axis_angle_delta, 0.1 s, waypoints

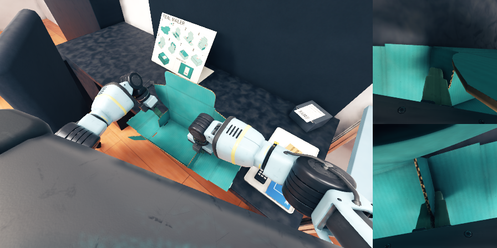R 470 78 759, 14 -4 -99, -29 -96 0, 3. L 555 319 793, 5 -50 -87, -37 -81 45, 0. Base. Head 21 53. Camera 136 26 1385, 56 22 -80, 36 -93 0

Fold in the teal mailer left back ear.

right position: 0.0 -0.3 -1.2; rotation: -0.51 0.83 -0.23 0.6; gripper: 0.0
left position: -0.5 -5.0 -0.6; rotation: 0.67 -0.71 0.23 6.7; gripper: 0.0
base: 0.0 0.0 0.0
head: -0.3 0.0
